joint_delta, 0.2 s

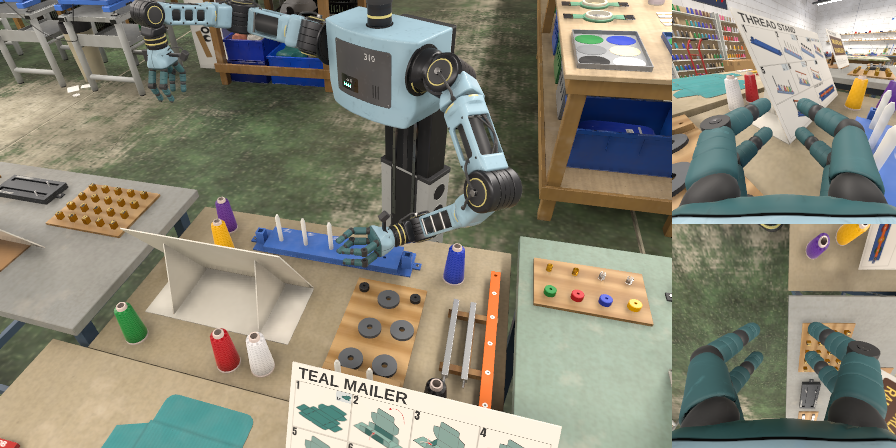R joints 115 80 -98 89 94 -106 -21, 435 -480 410, 0 0 -100, 86 51 0, 49, tips 19 -33 131, 19 33 131, -19 33 131, -19 -33 131. L joints 35 52 -120 104 -86 -79 -134, 355 153 124, 92 -39 0, -39 -92 0, 26, tips 19 21 131, 19 -21 131, -19 -21 131, -19 21 131. Torso joints 830. Base. Camera 939 844 968, -49 -60 -64, -74 67 -7

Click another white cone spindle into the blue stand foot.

R500500500500500500500501t500500500i500500500m500500500r500500500 L515528536473545504542499i500500500m500500500r500500500 B500500500
